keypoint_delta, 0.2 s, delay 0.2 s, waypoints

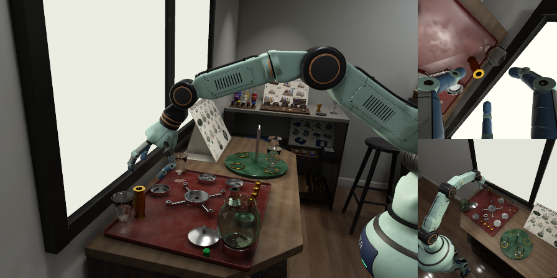R -170 359 826, -45 89 7, -88 -46 14, 87, tips 0 -52 146, 45 26 146, -45 26 146. Base. Camera 562, 1 31 95, 100 -4 0

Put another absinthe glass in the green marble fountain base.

R448526472498502501490494491t500500500i500500500m500500500 B499500500
